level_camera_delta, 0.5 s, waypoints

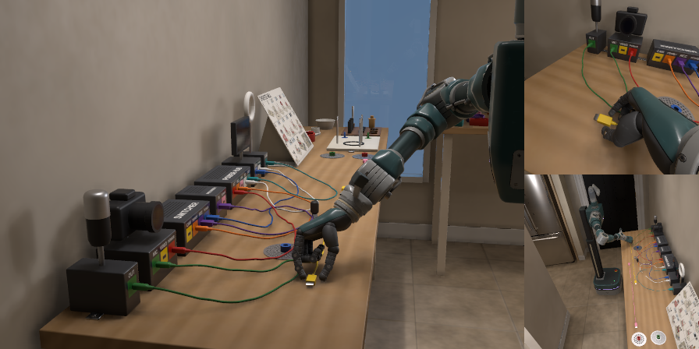R 90 439 1027, -12 86 -50, -97 0 22, 13, tips 15 27 124, 15 66 125, 6 43 74, -10 40 66, -21 39 59. Base. Camera 454, 0 23 97, 100 2 0

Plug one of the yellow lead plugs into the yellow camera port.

R500501500500501500487t501515496i502485496m500500497r500500497l500500497 B500500500
